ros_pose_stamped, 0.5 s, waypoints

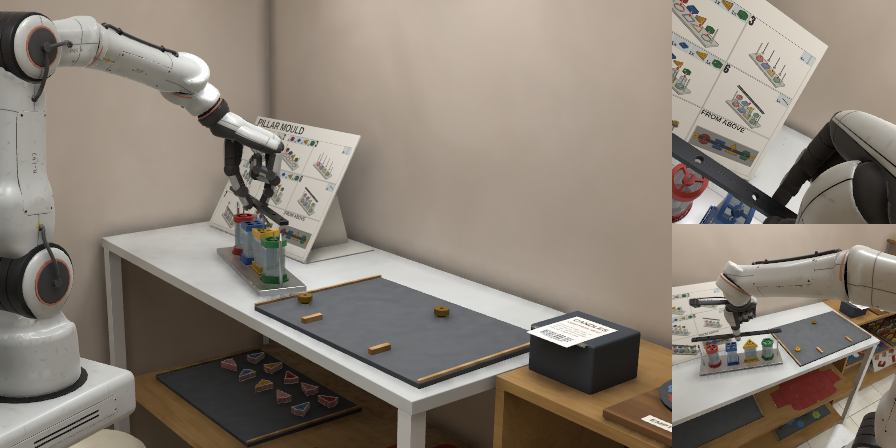R 616 -52 953, 4 -3 -100, 79 -61 5, 4, tips 21 47 176, 23 81 178, 9 64 89, -14 60 80, -31 59 72. Base. Camera -880 -1124 1350, 84 49 -24, 51 -86 0
pose: {position: {x: 0.6160, y: -0.0516, z: 0.9534}, orientation: {x: 0.898, y: 0.439, z: 0.011, w: 0.024}}
gripper: {position: 0.0036}
thumb: {thumb_x: 0.0213, thumb_y: 0.0474, thumb_z: 0.1762}
index: {index_x: 0.0226, index_y: 0.0807, index_z: 0.1781}
middle: {middle_x: 0.0092, middle_y: 0.0639, middle_z: 0.0887}
ring: {ring_x: -0.0141, ring_y: 0.0602, ring_z: 0.0797}
little: {little_x: -0.0312, little_y: 0.0595, little_z: 0.0725}
base: {forward: 0.0000, left: 0.0000, turn_left: 0.000}

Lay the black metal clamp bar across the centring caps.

pose: {position: {x: 0.6156, y: -0.0531, z: 0.9477}, orientation: {x: 0.899, y: 0.437, z: 0.008, w: 0.024}}
gripper: {position: 0.0000}
thumb: {thumb_x: 0.0233, thumb_y: 0.0648, thumb_z: 0.1708}
index: {index_x: 0.0252, index_y: 0.0636, index_z: 0.1720}
middle: {middle_x: 0.0091, middle_y: 0.0639, middle_z: 0.0886}
ring: {ring_x: -0.0142, ring_y: 0.0602, ring_z: 0.0794}
little: {little_x: -0.0306, little_y: 0.0595, little_z: 0.0726}
base: {forward: 0.0000, left: -0.0001, turn_left: 0.000}
